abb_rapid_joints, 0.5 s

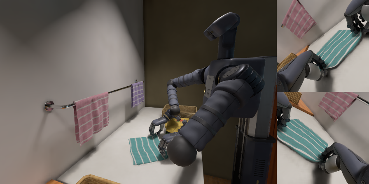R joints 70 45 -123 126 -12 -61 101, 416 -97 23, 24 10 -97, 88 40 26, 8, tips 15 36 124, 21 58 125, 4 59 125, -12 58 121, -28 60 109. L joints 47 28 -110 129 -11 -112 109, 343 86 23, 24 9 -97, -96 -14 -25, 7, tips 15 -36 124, 21 -59 126, 4 -58 125, -12 -56 121, -28 -59 109. Torso joints 707. Base. Camera 327 802 492, 21 -96 -18, -98 -21 -3
T_ROB_R: MoveAbsJ [69.8,44.8,-122.9,125.9,-12.4,-60.8,100.5], vmax, fine, tool0;
T_ROB_R: g_MoveTo 8.0;
T_ROB_R: Set_thumb [15.2,35.5,123.9];
T_ROB_R: Set_index [20.7,58.3,124.8];
T_ROB_R: Set_middle [3.9,58.8,125.1];
T_ROB_R: Set_ring [-12.2,57.5,120.9];
T_ROB_R: Set_little [-27.9,59.7,109.2];
T_ROB_L: MoveAbsJ [46.9,28.0,-109.6,128.9,-11.1,-112.0,108.6], vmax, fine, tool0;
T_ROB_L: g_MoveTo 6.8;
T_ROB_L: Set_thumb [14.7,-36.5,124.3];
T_ROB_L: Set_index [20.9,-58.7,125.9];
T_ROB_L: Set_middle [4.2,-57.9,125.0];
T_ROB_L: Set_ring [-12.2,-56.4,121.2];
T_ROB_L: Set_little [-28.1,-59.1,109.2];
Set_torso [706.7];
Set_base [0.0,0.0,0.0];

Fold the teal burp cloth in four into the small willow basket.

T_ROB_R: MoveAbsJ [73.9,43.9,-123.0,126.6,-0.6,-59.6,96.3], vmax, fine, tool0;
T_ROB_R: g_MoveTo 28.8;
T_ROB_R: Set_thumb [15.0,24.5,124.5];
T_ROB_R: Set_index [20.8,68.6,125.5];
T_ROB_R: Set_middle [3.9,69.1,125.5];
T_ROB_R: Set_ring [-12.2,69.5,121.6];
T_ROB_R: Set_little [-27.5,71.2,109.3];
T_ROB_L: MoveAbsJ [47.3,30.4,-105.8,131.1,-4.3,-107.7,107.0], vmax, fine, tool0;
T_ROB_L: g_MoveTo 28.3;
T_ROB_L: Set_thumb [14.8,-24.4,124.3];
T_ROB_L: Set_index [20.9,-68.9,125.0];
T_ROB_L: Set_middle [4.2,-68.6,124.9];
T_ROB_L: Set_ring [-12.2,-69.1,121.5];
T_ROB_L: Set_little [-27.6,-70.9,109.3];
